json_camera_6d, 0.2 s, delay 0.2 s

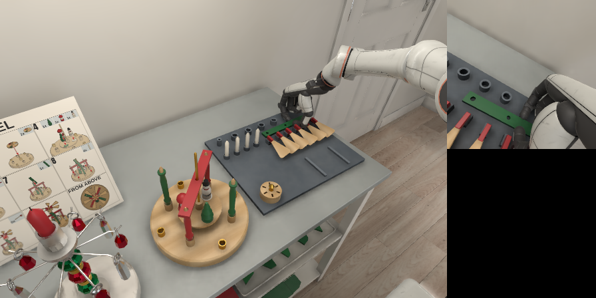R 244 -91 1023, -7 83 55, -51 -50 70, 7, tips 25 45 155, 25 85 157, 9 63 92, -14 59 83, -30 58 74. Base. Camera 644, 1 -73 -68
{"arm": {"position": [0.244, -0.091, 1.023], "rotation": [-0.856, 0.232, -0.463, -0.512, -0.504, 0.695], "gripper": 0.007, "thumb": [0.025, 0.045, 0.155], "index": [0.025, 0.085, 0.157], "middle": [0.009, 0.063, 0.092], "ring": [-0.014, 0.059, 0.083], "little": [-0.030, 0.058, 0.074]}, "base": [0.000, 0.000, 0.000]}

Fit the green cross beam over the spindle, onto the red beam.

{"arm": {"position": [0.243, -0.098, 1.015], "rotation": [-0.838, 0.116, -0.533, -0.512, -0.503, 0.696], "gripper": 0.000, "thumb": [0.025, 0.048, 0.153], "index": [0.026, 0.082, 0.156], "middle": [0.009, 0.062, 0.093], "ring": [-0.015, 0.059, 0.083], "little": [-0.030, 0.058, 0.074]}, "base": [0.000, 0.000, 0.000]}
